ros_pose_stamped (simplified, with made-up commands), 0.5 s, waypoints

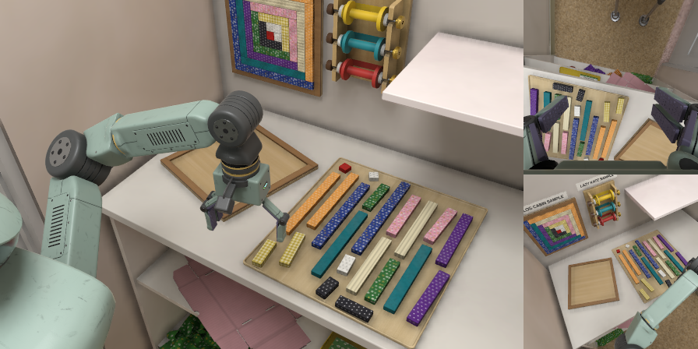R 541 -192 245, 0 0 -100, 0 100 0, 120. Base. Camera -76 -514 939, 71 32 -63, 37 -93 -6
pose: {position: {x: 0.5406, y: -0.1923, z: 0.2452}, orientation: {x: 0.000, y: -1.000, z: 0.000, w: 0.000}}
gripper: {position: 0.1200}
base: {forward: 0.0000, left: 0.0000, turn_left: 0.000}

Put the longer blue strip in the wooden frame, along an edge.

base: {forward: 0.0217, left: -0.0015, turn_left: -0.020}
